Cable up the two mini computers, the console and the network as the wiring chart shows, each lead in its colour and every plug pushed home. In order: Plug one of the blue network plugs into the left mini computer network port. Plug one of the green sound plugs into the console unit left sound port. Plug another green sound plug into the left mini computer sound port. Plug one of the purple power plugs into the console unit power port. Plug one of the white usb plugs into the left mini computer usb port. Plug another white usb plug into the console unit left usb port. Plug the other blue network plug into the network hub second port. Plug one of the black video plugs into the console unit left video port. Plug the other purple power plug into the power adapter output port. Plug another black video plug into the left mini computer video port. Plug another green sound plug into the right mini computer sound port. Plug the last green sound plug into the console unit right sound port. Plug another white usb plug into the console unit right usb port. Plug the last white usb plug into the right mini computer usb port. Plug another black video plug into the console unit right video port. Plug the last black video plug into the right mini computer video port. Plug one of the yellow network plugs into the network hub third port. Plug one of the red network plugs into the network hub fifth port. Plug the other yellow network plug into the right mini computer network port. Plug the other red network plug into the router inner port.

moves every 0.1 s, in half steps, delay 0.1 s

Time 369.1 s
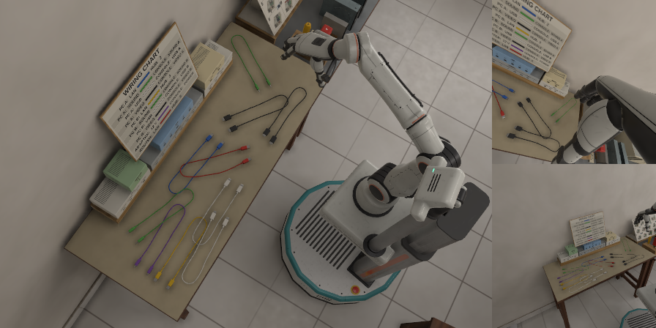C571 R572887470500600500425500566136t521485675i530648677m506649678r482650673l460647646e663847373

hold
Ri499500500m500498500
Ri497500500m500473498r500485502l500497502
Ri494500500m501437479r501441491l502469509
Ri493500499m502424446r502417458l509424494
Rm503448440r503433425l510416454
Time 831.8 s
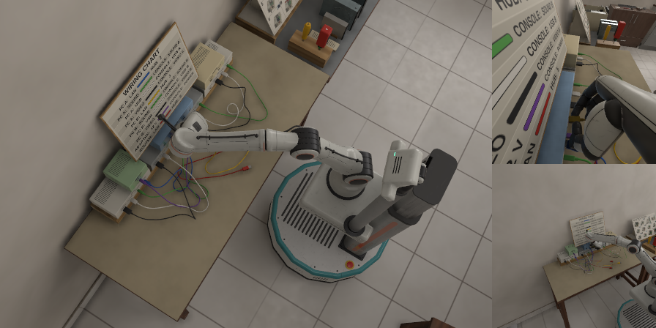C571 R462967444457588518567518573000t515550653i526576656m509564589r486561580l469559573e574904409

R499514510t501499500i500502500
R500514508t502499500i500503500
R502512507t502499500i500503500
R502510507t506494501i499510500m500498506r500497504l501498503
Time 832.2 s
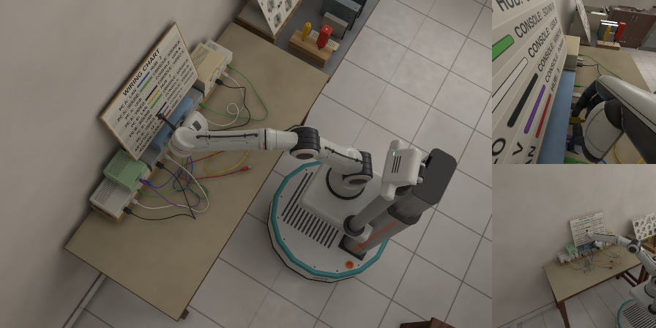C571 R463967445458589518567517573003t513547652i526578656m509564589r486561580l469559573e574904409

R502506504t509495502m500497510r500496505l501497505
R500498503t511495503m500497511r500498508l501498508
R501488501t512498503m499500509r500499506l500500505
R507478498t510500502m499501506l500500502
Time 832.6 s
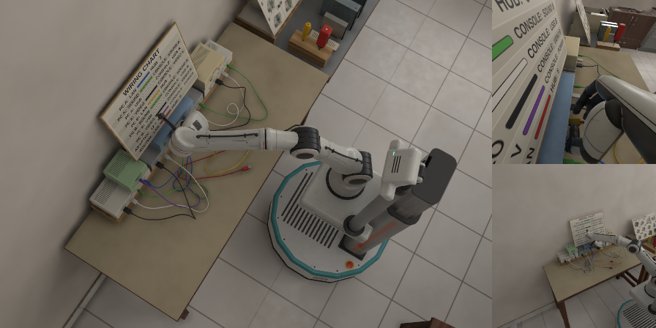C571 R463966445458589519567516573013t521541654i525588656m509561599r486557586l469556578e574904409

R513466495m500500503r500500503l500500502
R521464492t507501500m500500502r500500503l501500502
R529470486r500500503l501500502
R535476480t497502499r500500503l501500502
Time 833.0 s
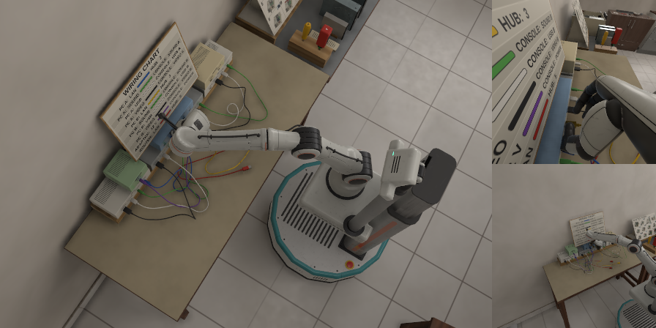C571 R465961444459589520567515573013t530541656i525588656m509561604r486557591l469556582e576902408

R532480481t494503499
R521488489t494503499l500499502
Rt497502500l500499501
hold
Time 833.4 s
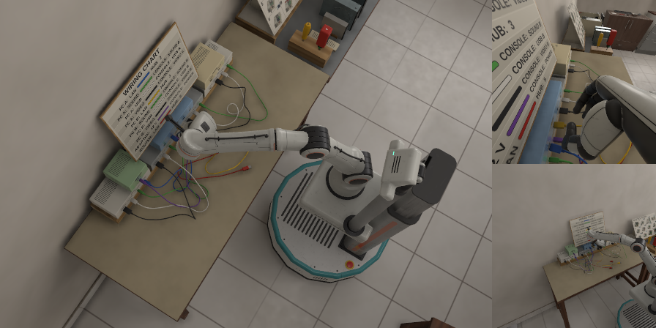C571 R471957441459589520567515573010t525543655i525588656m509561605r486557594l470556584e582897407

hold
R501484473507492496500
R498472446514482491500
R497468436517480488500
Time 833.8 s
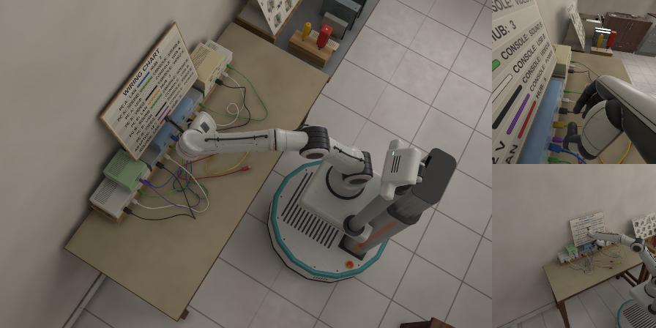C571 R471956439460589520566512574009t524544655i525588656m509561605r486557594l470555585e581898406

R496474449515482490500
R496486469510490495500
hold
hold
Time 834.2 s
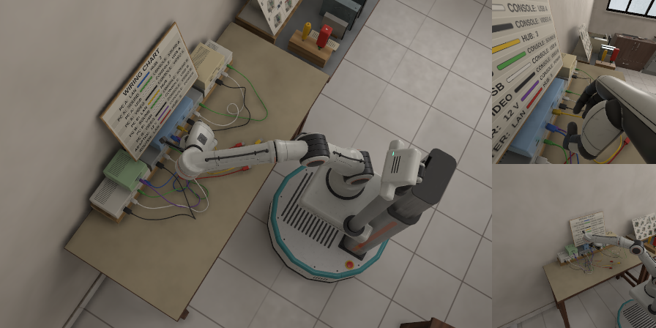C571 R470951428463590525556500583009t524544655i525588656m509561605r486557594l470555585e581899400

hold
R503496500i499500501
Rt500496505i498506508
Rt500480517i496525519
